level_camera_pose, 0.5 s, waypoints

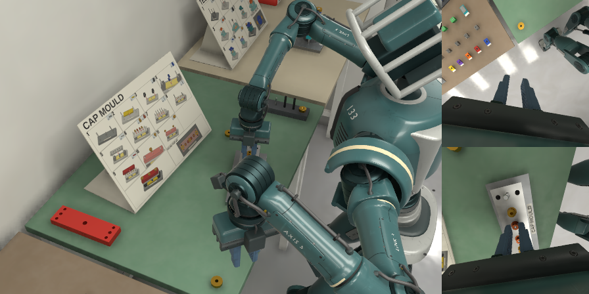R 89 959 1007, 0 100 0, 99 0 -16, 14. L 49 745 510, 0 100 0, 94 0 35, 24. Base. Camera 1046, 0 68 74, 100 -1 0
R522740502500600500599500484014 L512686378500600500594500535024 B500500500

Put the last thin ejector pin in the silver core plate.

R529731521500600500600500500022
